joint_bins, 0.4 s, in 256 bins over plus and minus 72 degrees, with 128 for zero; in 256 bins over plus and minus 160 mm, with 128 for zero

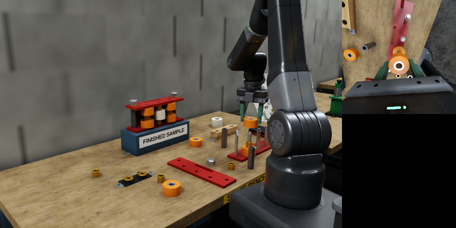R joints 18 28 101 0 51 42, 428 -191 154, 0 0 -100, -87 -50 0, 55. Torso joints 510. Base. Camera -455 660 504, 84 -47 -26, -49 -87 -1

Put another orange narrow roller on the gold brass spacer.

128 130 129 128 126 128 104 128 128 128 128
